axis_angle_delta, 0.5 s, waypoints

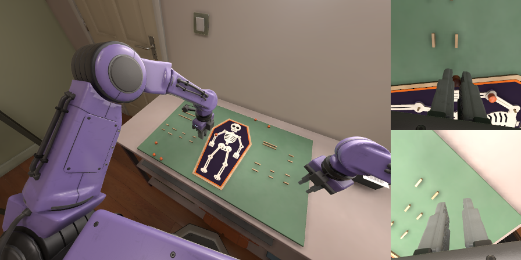R 399 -304 900, 0 0 -100, -78 -63 0, 22. L 541 110 862, 0 0 -100, 92 -39 0, 12. Base. Head 16 50. Camera 123 22 1410, 61 18 -77, 28 -96 0

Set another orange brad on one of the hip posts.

right position: 0.0 0.0 0.0; rotation: 0.11 0.15 0.98 0.4
left position: -1.3 -9.1 -1.3; rotation: 0.00 0.00 -1.00 30.4; gripper: 0.0
base: 0.0 0.0 0.0
